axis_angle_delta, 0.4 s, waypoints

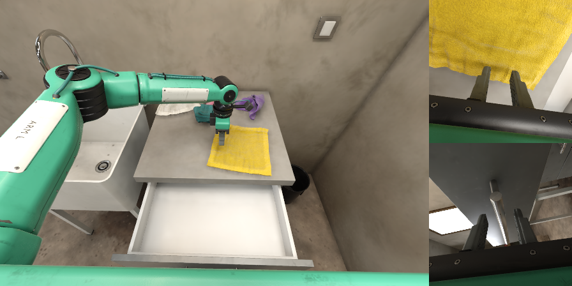R 180 -29 763, 82 57 -9, -8 -3 -100, 40. L 618 -19 933, -8 0 -100, -100 2 8, 30. Base. Camera 131 0 1459, 66 1 -75, 2 -100 0

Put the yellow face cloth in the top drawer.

right position: -3.7 -3.2 1.0; rotation: -0.25 0.05 0.97 2.1
left position: 0.0 0.0 0.0
base: 0.0 0.0 0.0
